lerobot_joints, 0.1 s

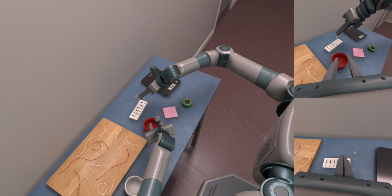R joints 81 30 -81 96 -126 68 71, 782 -80 93, 59 23 -77, 5 -97 -24, 2. L joints 76 48 -80 127 -125 50 50, 608 60 110, 49 -61 -63, -65 -73 21, 38. Torso joints 667. Base. Camera 309 614 1049, 35 -55 -76, -86 -51 -2
{"right_j1.pos": 80.9, "right_j2.pos": 30.4, "right_j3.pos": -80.5, "right_j4.pos": 96.2, "right_j5.pos": -126.1, "right_j6.pos": 67.6, "right_j7.pos": 70.9, "right_grip.pos": 2, "left_j1.pos": 75.7, "left_j2.pos": 48.1, "left_j3.pos": -80.3, "left_j4.pos": 126.6, "left_j5.pos": -125.2, "left_j6.pos": 49.8, "left_j7.pos": 50.4, "left_grip.pos": 30, "t1.pos": 667.2, "forward.pos": 0.0, "left.pos": 0.0, "turn_left.pos": 0.0}

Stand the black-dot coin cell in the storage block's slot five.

{"right_j1.pos": 81.7, "right_j2.pos": 24.4, "right_j3.pos": -86.5, "right_j4.pos": 96.4, "right_j5.pos": -136.8, "right_j6.pos": 72.5, "right_j7.pos": 73.5, "right_grip.pos": 0, "left_j1.pos": 74.7, "left_j2.pos": 53.3, "left_j3.pos": -81.7, "left_j4.pos": 133.8, "left_j5.pos": -131.3, "left_j6.pos": 57.5, "left_j7.pos": 55.2, "left_grip.pos": 30, "t1.pos": 667.2, "forward.pos": 0.0, "left.pos": -0.1, "turn_left.pos": 0.0}
